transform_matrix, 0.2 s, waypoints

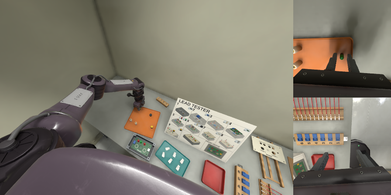R 134 -447 162, 0 0 -100, -99 12 0, 80. L 555 248 28, 0 0 -100, 99 -11 0, 29. Base. Head 20 50. Camera 126 25 756, 60 22 -77, 34 -94 0
right matrix: -0.118 -0.993 0.003 0.134 -0.993 0.118 -0.001 -0.447 0.001 -0.003 -1.000 0.162; gripper: 0.080
left matrix: 0.110 0.994 -0.002 0.555 0.994 -0.110 0.000 0.248 0.000 -0.002 -1.000 0.028; gripper: 0.029
base: 0.000 0.000 0.000
head: 0.352 0.879

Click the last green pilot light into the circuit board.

right matrix: -0.118 -0.993 0.002 0.134 -0.993 0.118 -0.001 -0.447 0.001 -0.003 -1.000 0.162
left matrix: 0.110 0.994 -0.002 0.555 0.994 -0.110 0.001 0.248 0.000 -0.002 -1.000 0.028; gripper: 0.007
